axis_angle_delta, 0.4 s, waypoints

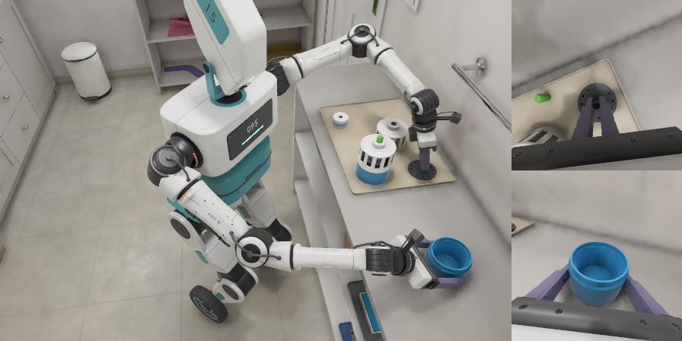R 733 73 24, 52 69 -50, 80 -60 -1, 107. L 554 389 34, 21 12 -97, 49 -87 0, 13. Base. Camera 685 -629 964, -45 53 -72, 79 60 -5

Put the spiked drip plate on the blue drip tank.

right position: -0.4 0.3 0.5; rotation: 0.06 -0.64 -0.77 0.1; gripper: 9.8
left position: -0.3 -0.3 0.3; rotation: -0.86 -0.46 -0.21 0.1; gripper: 0.8
base: 0.0 0.0 0.0
